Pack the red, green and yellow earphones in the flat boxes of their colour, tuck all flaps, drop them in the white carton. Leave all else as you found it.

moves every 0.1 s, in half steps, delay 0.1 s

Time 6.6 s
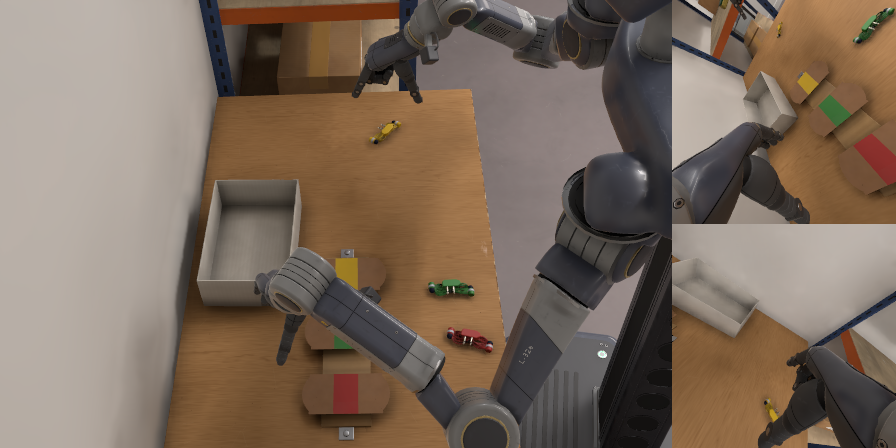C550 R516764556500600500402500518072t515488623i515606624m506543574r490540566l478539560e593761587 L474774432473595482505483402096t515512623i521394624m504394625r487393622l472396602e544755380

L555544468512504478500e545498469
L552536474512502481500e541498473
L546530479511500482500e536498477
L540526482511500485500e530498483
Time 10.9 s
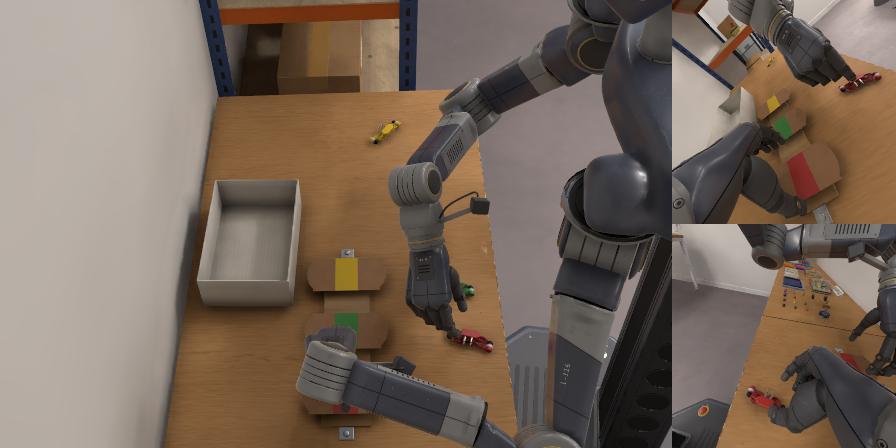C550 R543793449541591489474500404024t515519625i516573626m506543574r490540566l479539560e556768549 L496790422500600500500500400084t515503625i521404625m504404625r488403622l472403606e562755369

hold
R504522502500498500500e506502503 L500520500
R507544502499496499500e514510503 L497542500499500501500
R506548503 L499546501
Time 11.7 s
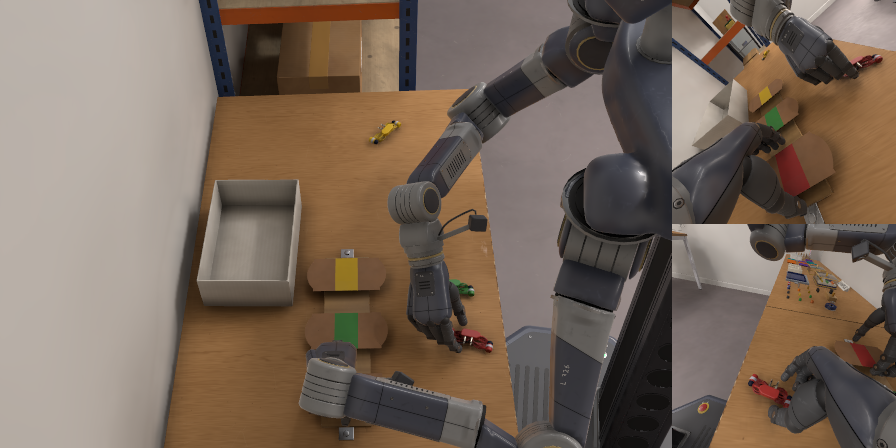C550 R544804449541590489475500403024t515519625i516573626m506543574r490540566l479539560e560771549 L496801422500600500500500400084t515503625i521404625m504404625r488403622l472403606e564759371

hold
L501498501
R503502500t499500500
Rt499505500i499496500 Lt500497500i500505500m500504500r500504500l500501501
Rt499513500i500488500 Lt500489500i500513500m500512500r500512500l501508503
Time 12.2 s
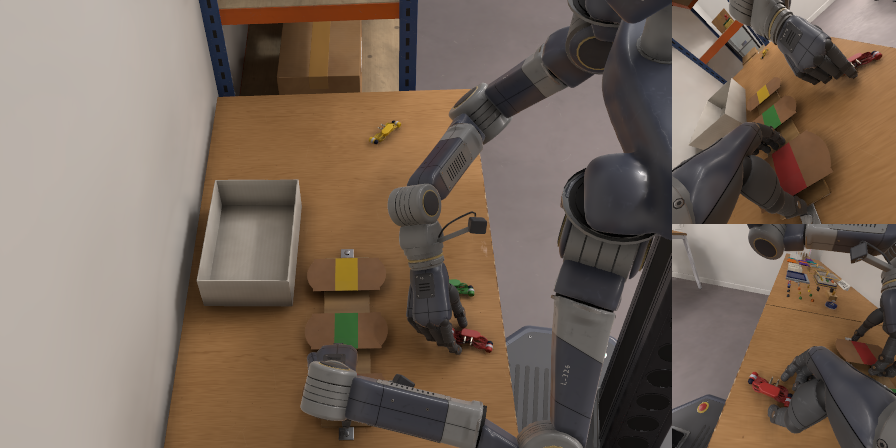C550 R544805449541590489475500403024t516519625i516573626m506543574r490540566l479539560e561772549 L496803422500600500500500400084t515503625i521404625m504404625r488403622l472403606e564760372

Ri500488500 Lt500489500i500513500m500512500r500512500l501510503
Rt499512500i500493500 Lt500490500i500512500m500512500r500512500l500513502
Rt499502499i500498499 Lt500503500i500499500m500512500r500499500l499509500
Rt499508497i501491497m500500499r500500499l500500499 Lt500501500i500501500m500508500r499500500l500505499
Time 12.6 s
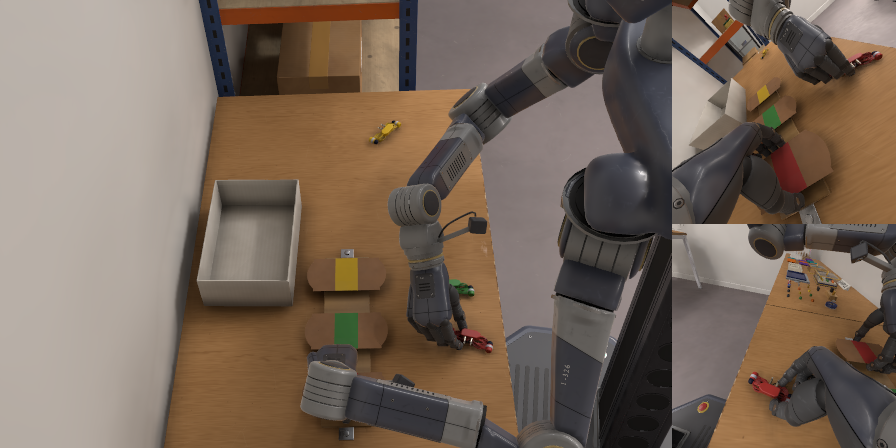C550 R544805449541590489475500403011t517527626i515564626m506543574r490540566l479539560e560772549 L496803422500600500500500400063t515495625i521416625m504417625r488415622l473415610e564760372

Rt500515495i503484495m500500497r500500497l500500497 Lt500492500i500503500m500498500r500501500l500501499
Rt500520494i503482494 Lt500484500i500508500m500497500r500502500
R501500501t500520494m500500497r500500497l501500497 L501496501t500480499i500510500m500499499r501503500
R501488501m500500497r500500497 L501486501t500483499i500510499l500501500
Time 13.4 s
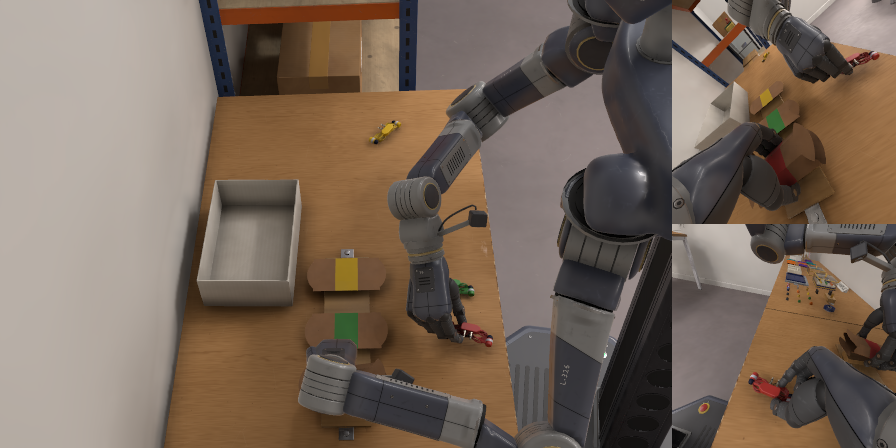C550 R543799449541590489475500403009t516528624i516562625m506544568r491540560l479539555e559770549 L496797422499600500499500400043t516482624i521423625m504425624r488418622l472421609e563758371

R454438556501518504500i501492498m500500497r499501498l500501498 L547460533507534507500t501486498m500504500l500503500
R439440573501524504500m500500497e500480547 L562470543508544509500r500504499
R432440579501528504500e501476548 L569476548508552512500t500485498
R426444574503532506500t501509498m500501499r500501499l500501499e500476541 L572478551508554512500
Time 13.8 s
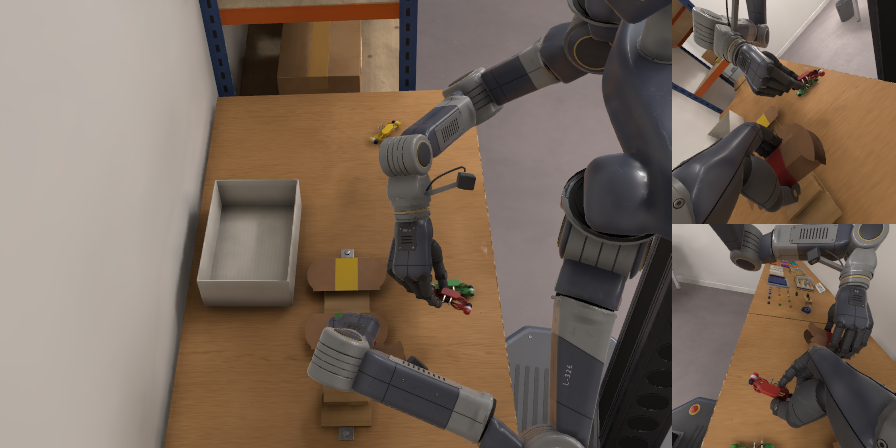C550 R533786460537592485462500407010t516529624i516563626m506544564r490540558l479540552e558766557 L505788428495600505476503403041t516483624i521426625m504429625r488421622l472423609e564757369

R425450561504534507500t501511497i501489497m500501499e492476529 L572476551510554510500
R426460535504536507500t501509498i501491497m500501499r500501499l500501499e484476515 L572478548510554510500
R430470516504538507500r500502499e479478503 L569478545510552510500
R439480502504534507500i502490497 L554482538508542509500
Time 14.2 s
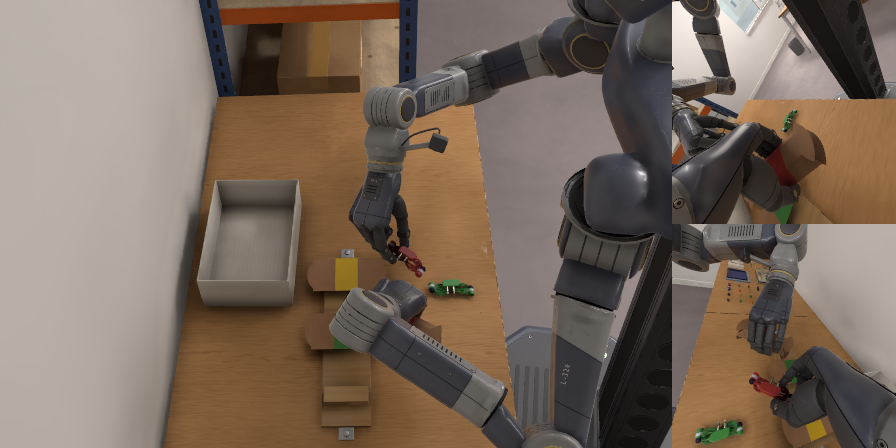C550 R516775473528594478440499420010t516529624i515563625m506545563r490541557l478542551e556761563 L520784439489598515439505421040t516483624i521426625m504429625r488421621l472423609e563758370

R453486497504528507500i501491498 L539488527507528505500
R475492496503516503500 L521494514504514502500t500484498r500502500l501502500
hold
hold
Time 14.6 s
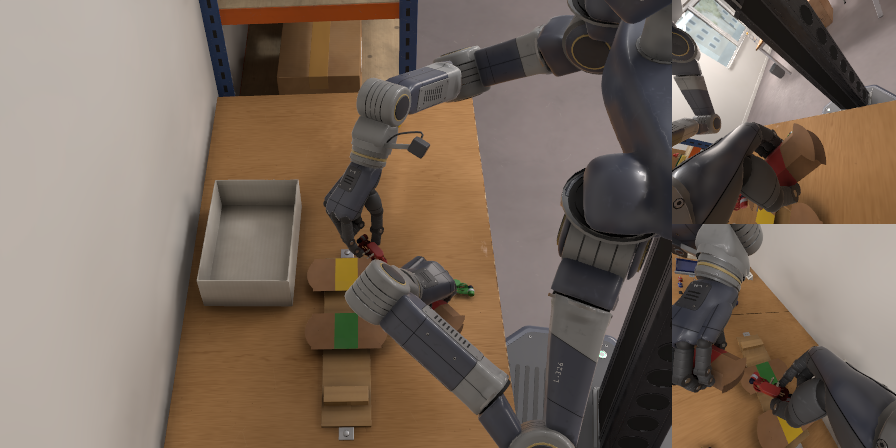C550 R505772472519595476425499434010t516529624i515563626m506545562r490543556l478542551e552758562 L528781446489597522422505438040t516483624i521426625m504429625r488421621l472423609e561758371

hold
hold
R504500502499500501500 L501500501501500501500
R507500499 L501500501504500504500
R509500498 L503498500507500507500
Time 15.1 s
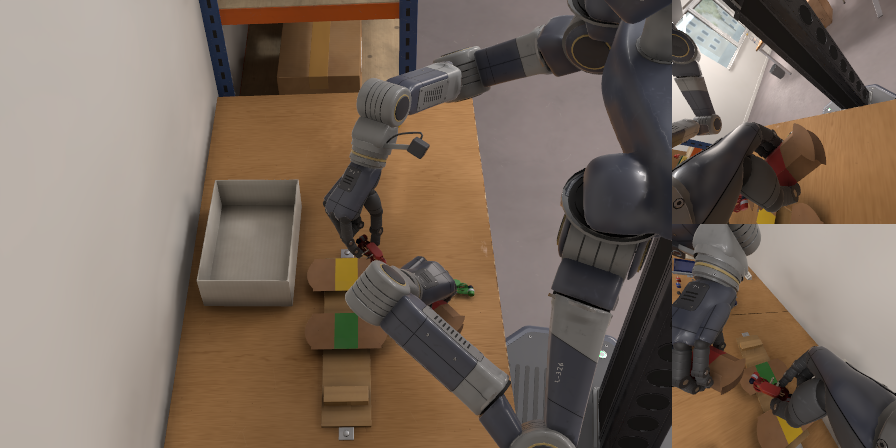C550 R505772472519595476425498434010t516529624i515563626m506545562r490543556l478542551e552758562 L528781446488597523422505438041t516483624i521426625m504429625r488421621l472423609e561759371

R512498495499498501500 L503498500511500509500
R513498493 L503500500511500509500
R514500492497500500500 L503500500507500507500
R522504482 L501500501504500504500
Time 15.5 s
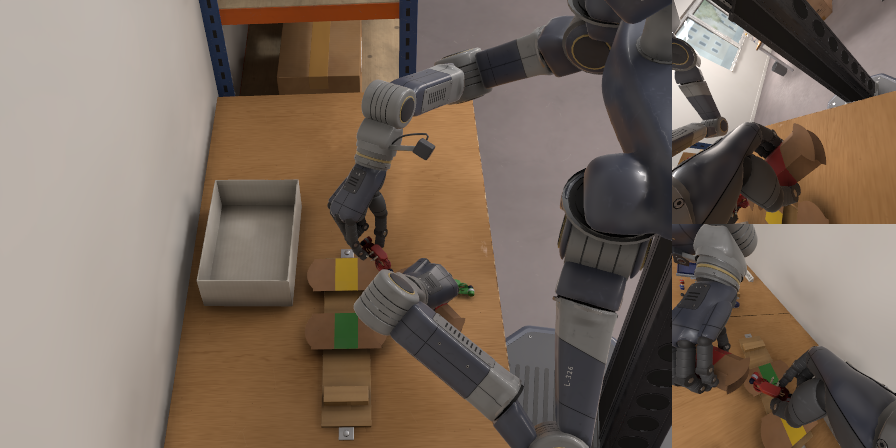C550 R507772471519595475425497434010t516529624i515563626m506545562r490543556l478542551e553759562 L528781446483594530422505438041t516483624i521426625m504429625r488421621l472423609e566761372

R528506471
R533508462
R536508459 L503498500
R533506464
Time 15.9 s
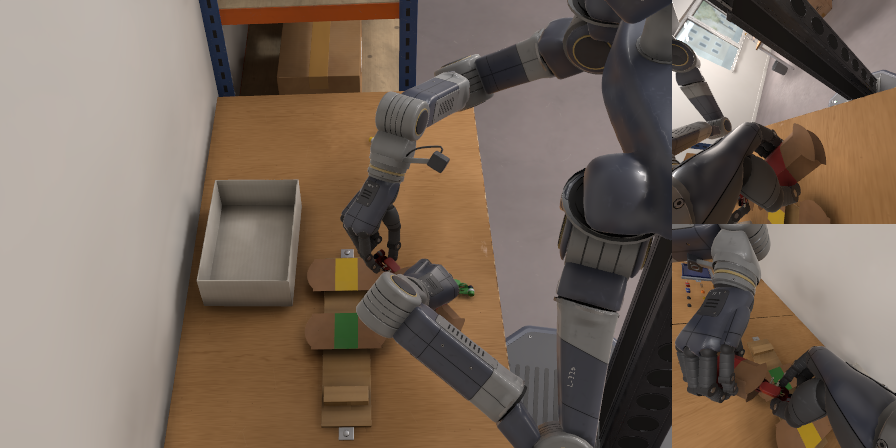C550 R513774464519595474425497434010t516529624i515563626m506545562r490543556l478542551e553761559 L528781446481593531422505438041t516483624i521426625m504429625r488421621l472423609e568762372

R527504473e495500488
R516502482
R510500490 Lt499484498i500511499m500502499
hold
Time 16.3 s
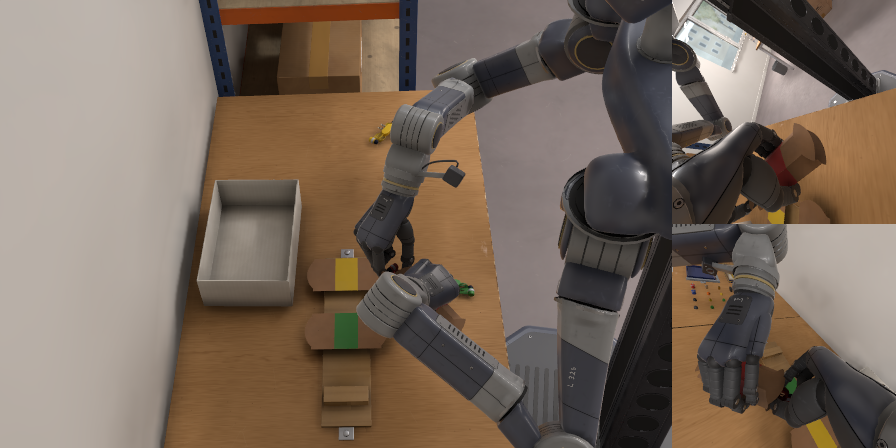C550 R518775459519595474425497434010t516529624i515563626m506545562r490543556l478542551e552762556 L528781446481593531422505438041t516483624i521426625m504429625r488421621l472423609e568762372

R503498500
hold
hold
Rt500506499i501493498
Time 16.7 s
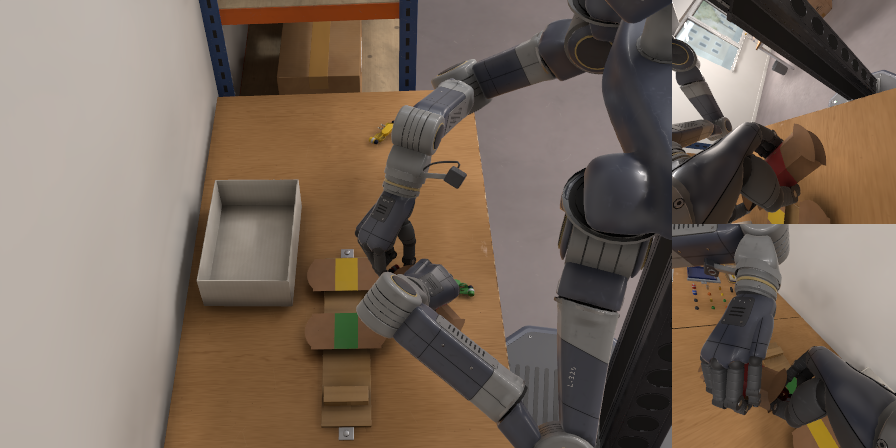C550 R518774458519595474425497434010t516529624i515563626m506545562r490543556l478542551e552762556 L528781446481593531422505438041t515483624i521426625m504430624r488421621l472423609e568762372

Rt500502500i500498500
Rt500499500i500501500
Rt500498500i500502500
Rt500497500i500503500
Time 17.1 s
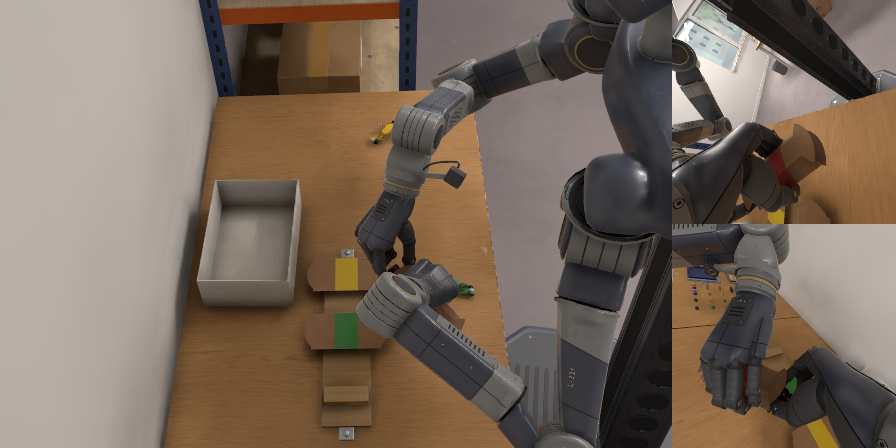C550 R518774458519595474425497434012t516527625i515564626m506545562r490543556l478542551e552762556 L528781446481593531422505438041t515483624i521426625m504430624r488421621l472423609e568762372

Rt500496500i500504500
Rt500495500i500507500m500499505r500498504l501498502
Rt499496500m500498507r500499504l501497503
Rm500499509r500498507l500498506
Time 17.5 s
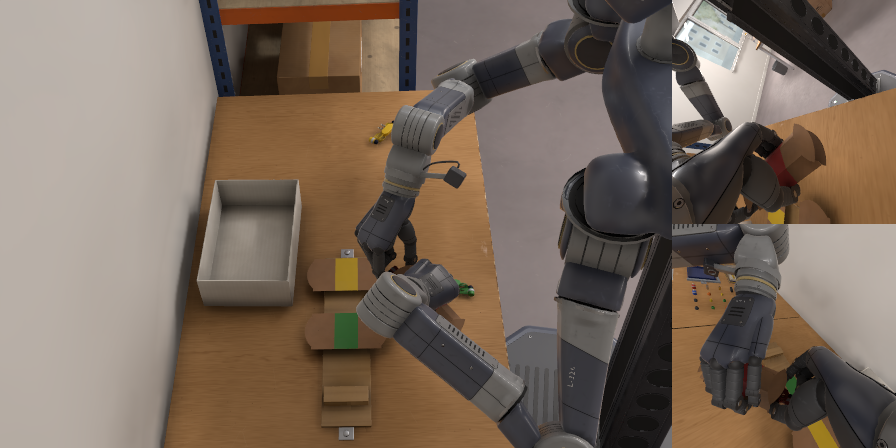C550 R518774458519595474425497434020t516522625i515571626m506544565r490542558l479540552e552762556 L528781446481593531422505438041t515483624i521426625m504430624r488421621l472423609e568762372

hold
Rm500501503r500500503l500500503
Ri500501499m500500502r500500502l501500502
Rr500500502
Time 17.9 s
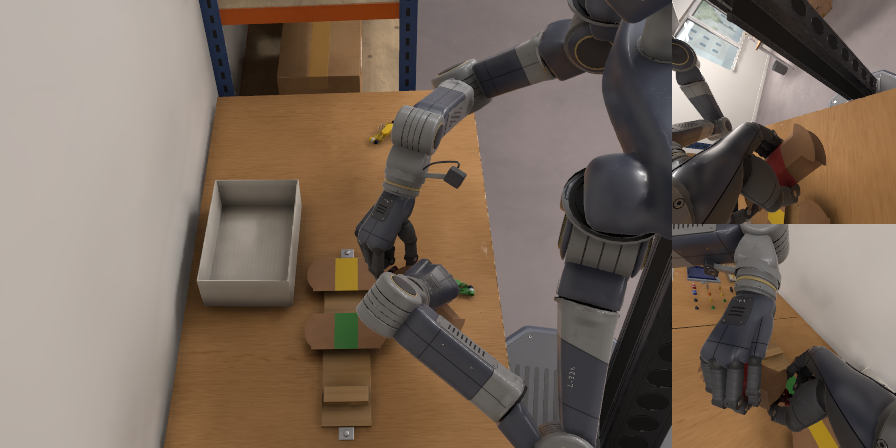C550 R518774458519595474425497434021t515521625i515572626m506544573r490541564l478539558e552762556 L528781446481593531422505438041t515483624i521426625m504430624r488421621l472423609e568762372

Rl500500502
R500498503r500500501l500500501
R491494517
R479490530
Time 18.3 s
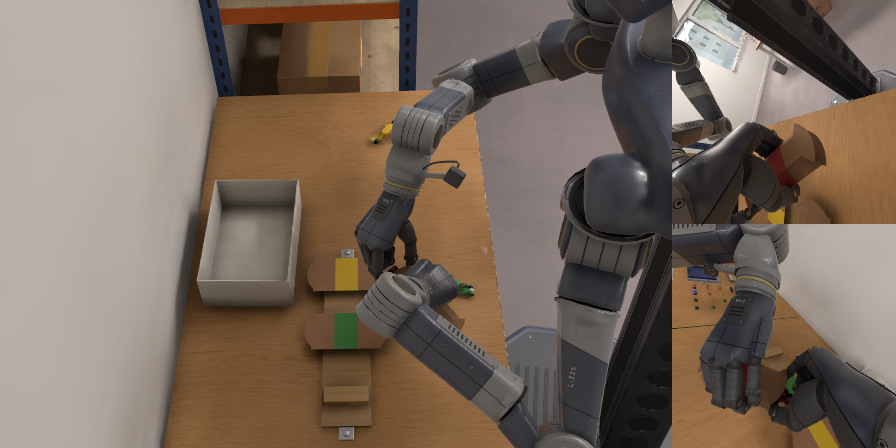C550 R518774459519595474425497434022t515521625i515572625m506543574r490540566l479539559e552762556 L528781446481593531422505438041t515483624i521426625m504430624r488421621l472423609e568762372

R475492534497500497500
R476496530492502491500
R482502525483506475500
R485508519475508464500
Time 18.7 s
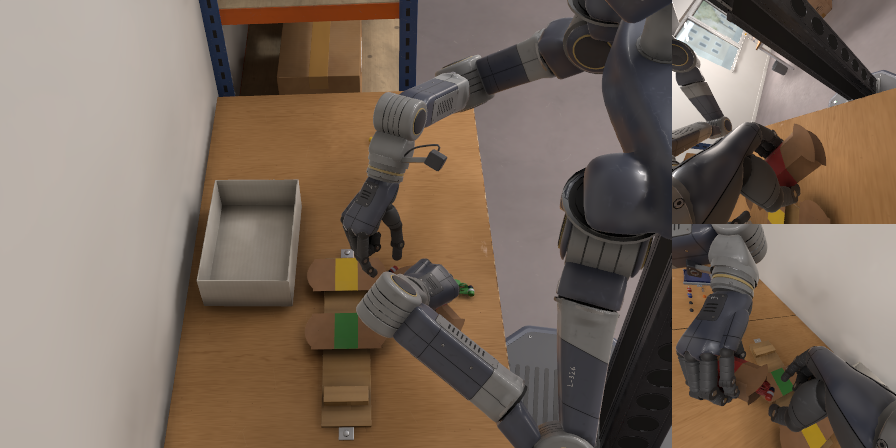C550 R512773465524592470424498435022t515521625i515573625m506543574r490540566l479539559e554762559 L528781446481593531422505438041t515483624i521426625m504430624r488421621l472423609e568762372

R493506510481504474500
R498500504492502491500
hold
Lt501484498l500502500
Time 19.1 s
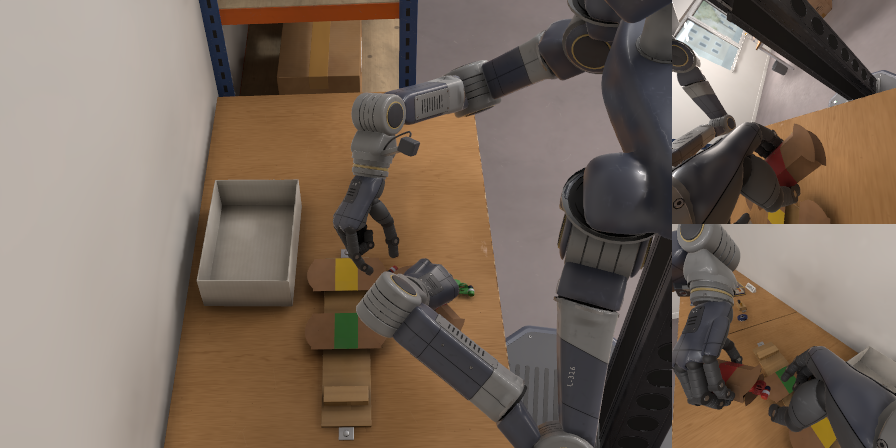C550 R511774467537584459422503437022t515521625i515573625m506543574r490540566l479539559e557765559 L528781446481593531422505438041t515483624i521426625m504430624r488421621l472423609e568762372

hold
hold
R503500500499500499500t500510500i500493501
R503502500496500496500t500512500i500490501
R501504501490500493500t500506499i500489500
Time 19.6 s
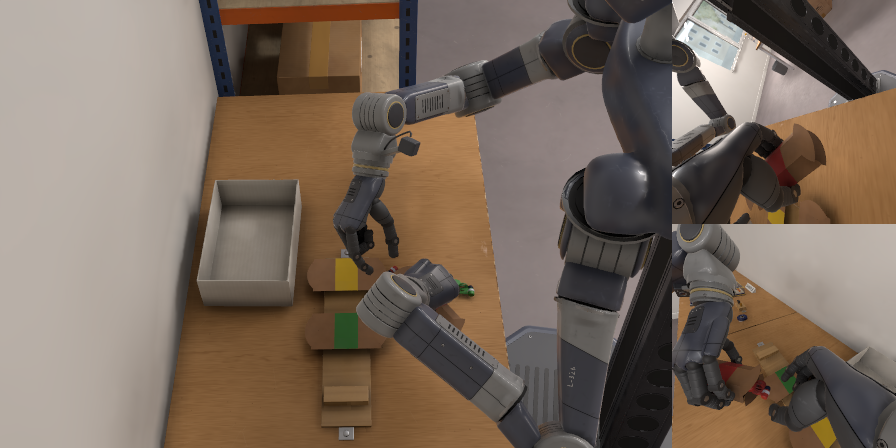C550 R511774466537583459422503437019t515523625i515571625m506543574r490540566l479539559e557765559 L528781446481593531422505438041t515484624i521426625m504430624r488421621l472424609e568762372

R501504501486500491500t500505499
R501504501488500490500t500505498i501495498
R503504503488502490500t500501500i500499500
R506506500486502488500t500501499i500496499
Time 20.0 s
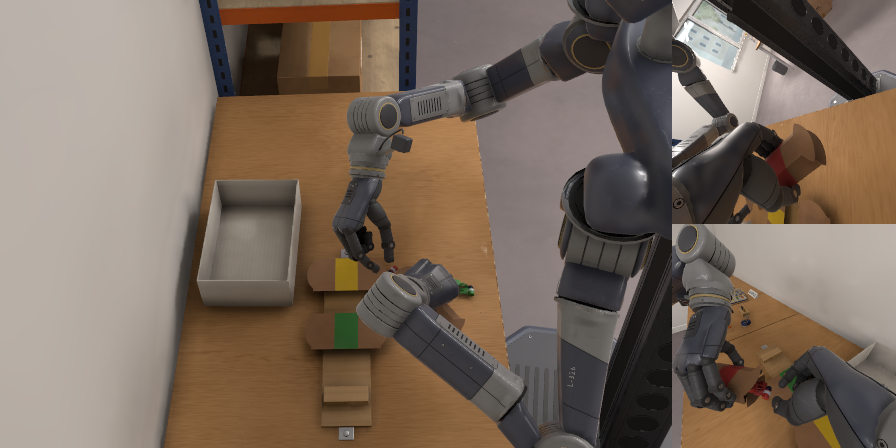C550 R511775466542577452422503437003t515533624i516560625m507543574r490540566l479539559e560767558 L528781446481593531422505438041t515484624i521426625m504430624r488421621l472424609e568762372

R506506497486500488500t501507498i502490497m500500498r500500498l500501498e510510499
R512506489489500491500t500500501i500499500m500500501r499500500l501500500 L501500501497500497500
R518506481493500495500t500505499i500497499m500500499r500500499l500500499 L501498501494500497500
R524506473493500495500t499496501i498507502m500500501r500500501l500500501 L501498501493500495500
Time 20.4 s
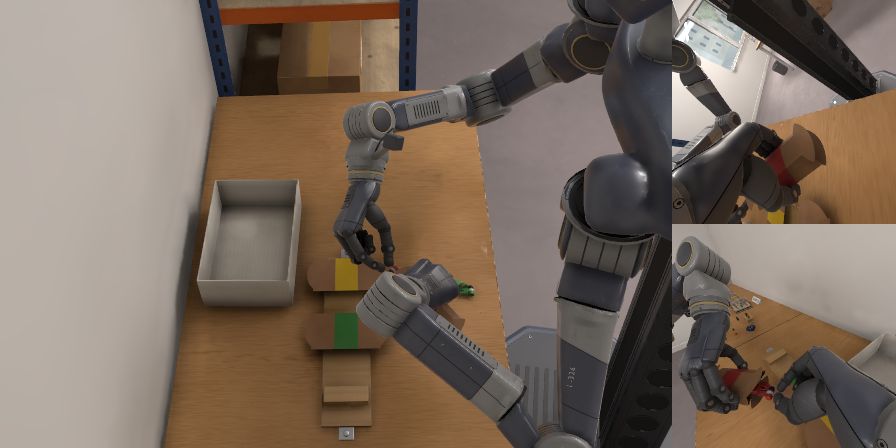C550 R513776465548569445422504437000t516537623i517553623m507543573r490540565l479539558e563770558 L528781446482594530422505438041t515484624i521426625m504430624r488421621l472424609e567762372

R525506471493500495500r500500501l500500501 L503498500493500495500
R525506474492500494500 L503500500492500494500
R522506477492500494500t500498501 L501500501492500494500
R516504482495500494500i500501500 L501498501495500494500
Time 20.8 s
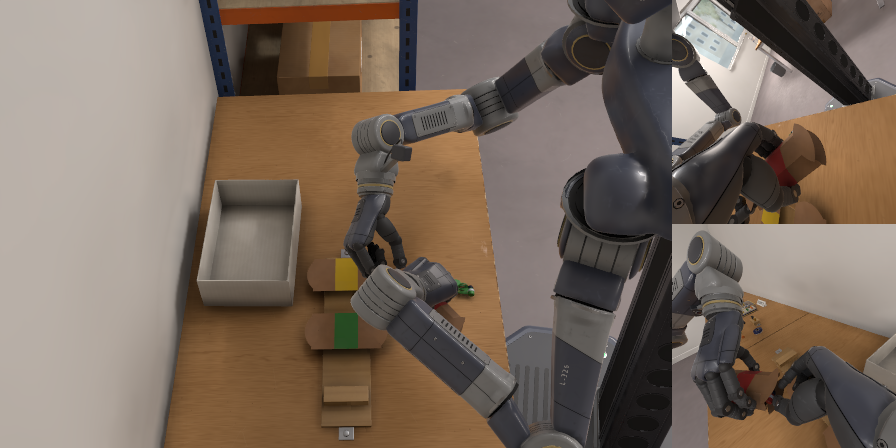C550 R517777459550564442422503437003t515534624i516560625m507543574r490540566l478539559e566773555 L528781446486596525422505438041t515484624i521426625m504430624r488421621l472424609e563760372

R512502489497500497500 L501498501497500497500
hold
hold
hold
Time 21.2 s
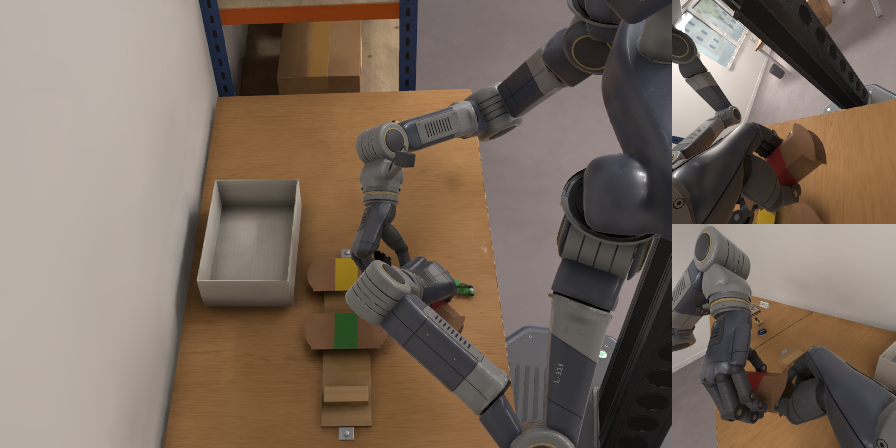C550 R519778456552561440422504437002t515534624i516560625m507543574r490540566l478539560e567774553 L528781446489597522422505438041t516484624i521426625m504430624r488421621l472424609e561759372

R498498507t500489500i499511500 L503498503500500500500
R491498514t500478500i499522500
R482496525t501466499i500533499
R476496533499498501500t500457497i501540497 L501498501
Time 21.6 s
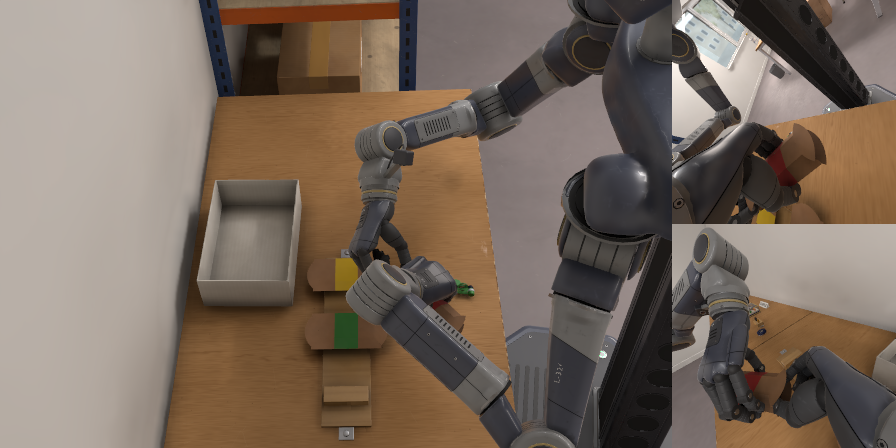C550 R518778457552561440422504437012t516528624i515568625m507543574r490540566l478539560e567774554 L528781446489597522422505438041t516484624i521426625m504430624r488421621l472424609e561759372

R469498543497502500500t501452494i502546494 L499490501504496496500
R467498550493504498500t500479496i500517497 L493478501512492492500e503496497
R464502561487512498500t500499501i499499501 L489466500519486488500
R465508571483518497500t499507503i499492503 L486456499523482484500
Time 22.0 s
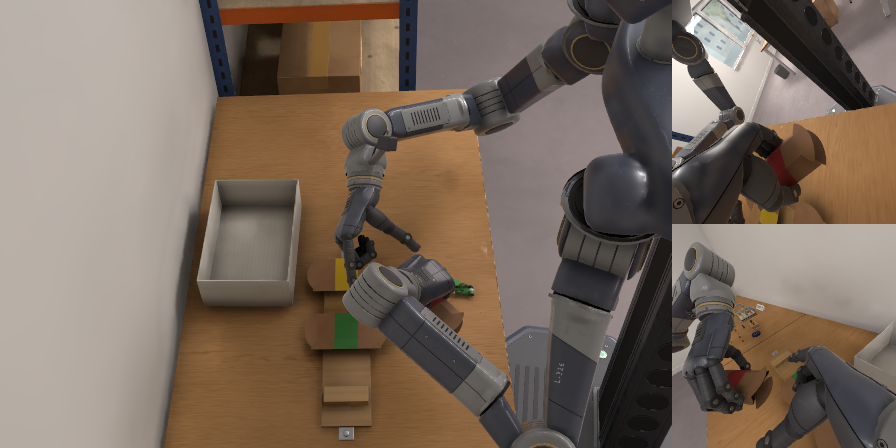C550 R512777466551559438422502438083t516480620i517614620m507543574r490540566l478539560e567773556 L528779446491596526424510436041t516484624i521426625m504430624r488421621l472424609e562759371

R464510576479520495500e536516510 L486452502526480481500t499484498m500502499l501502500
R463508575479520495500 L484452504528478480500
R468504568480520496500 L484452504528478480500
R474498560480518496500 L484452504528480483500
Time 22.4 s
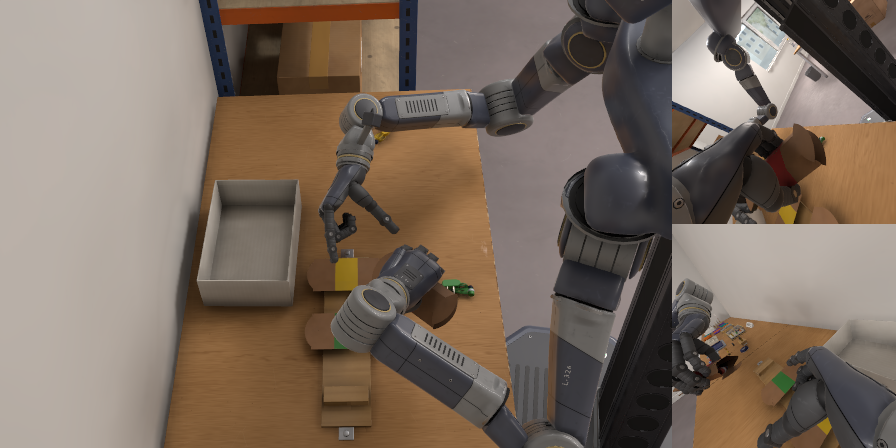C550 R503779481543547423414497450072t516487623i516606623m507543574r490540566l478539560e574776558 L524768447498590543437533429041t515484624i521426625m504430624r488421621l473424609e564761372

R481488553480518496500 L484454506528480483500e510512507
R487478545482518495500 L484456512528480483500e511512509
R496466537482520495500 L484458518529482484500
R503458530480520496500 L485460522530482486500
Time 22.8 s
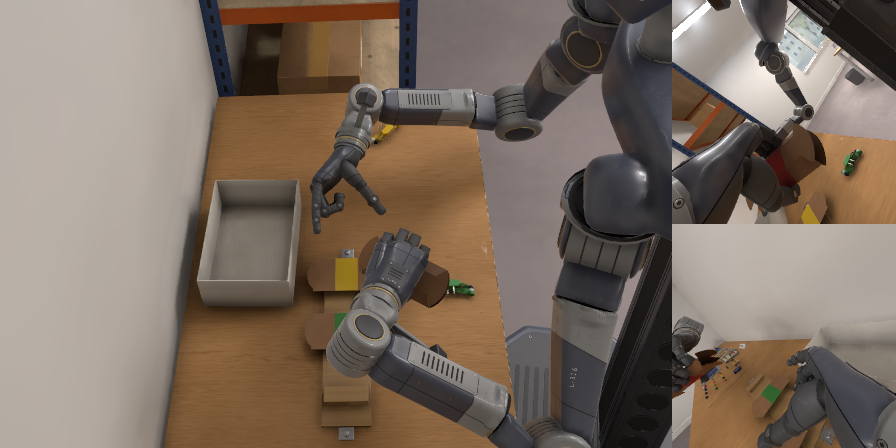C550 R497776492533534412407494463072t516487623i516606623m507543574r490540566l478539560e580779557 L520758449502579561454555430041t515484624i521426625m504430624r488421621l473424609e567764374

R509448522480518496500 L486464526529482487500
R515438513482518495500 L486464532527482488500
R521430508482518495500 L486466538529482490500
R525424501480518496500 L484468542529484490500e513530534
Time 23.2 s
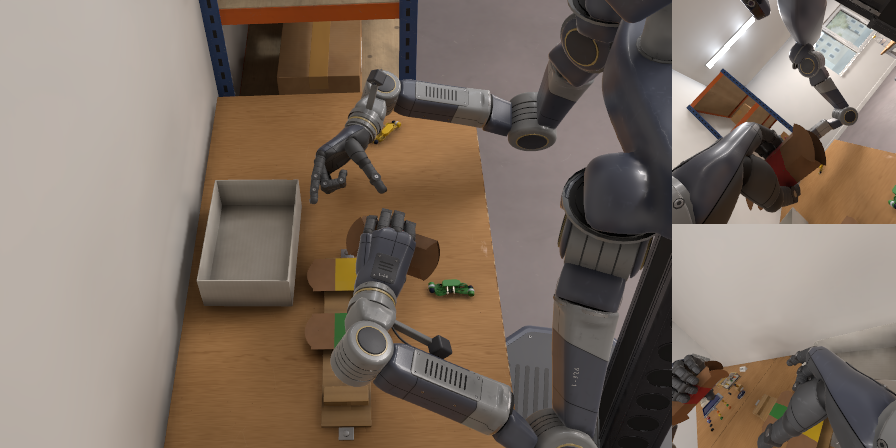C550 R498764497520520404403493478072t516487623i516606623m507543574r490540566l478539560e587782553 L516749455500564577470574439041t515484624i521426625m504430624r488421621l473424609e569770380

R530422497480516496500 L485470546530484491500e511528539
R531422496483516497500 L485472552531484493500e514532544
R530424494483516497500 L485474555531484493500
R527428494483516497500 L485474555530484494500
